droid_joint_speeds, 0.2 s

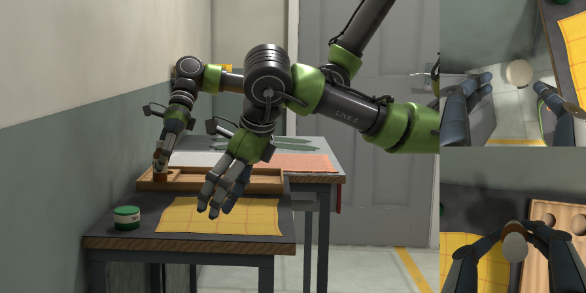R joints -7 23 77 42 -88 77, 661 -66 883, 33 9 -94, 27 -96 0, 27, tips 0 -22 145, 12 22 146, -12 23 146. L joints 21 -9 121 33 -108 58, 453 300 899, 42 16 -89, -20 -94 -26, 68, tips 0 43 145, 12 -42 146, -12 -42 146. Torso joints 658. Base. Camera 316 1102 1154, 16 -97 -19, -99 -17 -1

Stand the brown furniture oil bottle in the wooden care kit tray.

[0.36, 0.19, -0.32, 0.06, -0.15, -0.35, 0.91, 0.000, 0.009, -0.009, 0.000, -0.006, 0.000, 0.000, -0.005, 0.000, 0.00, 0.00, 0.00, 0.00, 0.00, 0.00, 0.46, 0.000, 0.000, 0.000, 0.000, 0.000, 0.000, 0.000, 0.000, 0.000, 0.000, 0.000, 0.000, 0.00]
